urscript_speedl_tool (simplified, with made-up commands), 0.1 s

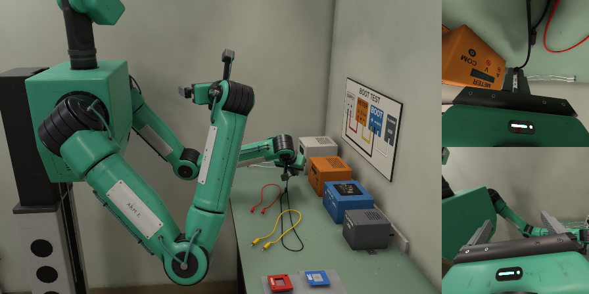R -51 211 1038, -37 7 93, 93 1 37, 110. L 284 636 1428, 33 74 59, -88 1 48, 9. Base. Camera 1530, -1 34 94, 100 2 0

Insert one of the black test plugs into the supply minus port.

right: speedl(in_tool([0.000, 0.000, 0.000, 0.00, 0.00, 0.00]), a=5)
right: rq_move(0)
left: speedl(in_tool([-0.083, 0.079, 0.071, 0.46, 0.04, 0.49]), a=5)
left: rq_move(255)
set_base([0.000, 0.000, 0.00])
